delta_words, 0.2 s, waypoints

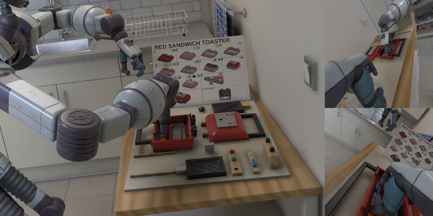R -75 718 1655, -4 100 3, 4 -3 100, 22, tips 24 28 134, 25 86 136, 9 56 79. L -192 576 1957, 0 100 0, -74 0 68, 28, tips 24 -25 134, 24 -92 136, 9 -54 92. Base. Camera 754, -4 35 93, 99 11 0

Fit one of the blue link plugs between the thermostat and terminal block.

R down 1 open 1t500499500i500501500m500500500 L right 0 open 1t500500500i500500500m500500500 B500500500
